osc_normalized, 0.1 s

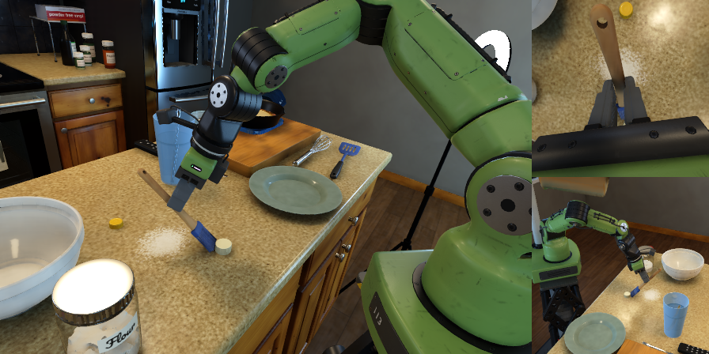R 401 -297 106, 39 -11 -91, -26 -97 0, 15. Camera 380 218 443, -23 -85 -47, -97 19 13

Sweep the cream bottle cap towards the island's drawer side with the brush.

[-0.063, 0.017, -0.008, 0.002, 0.015, 0.000, 1.00]
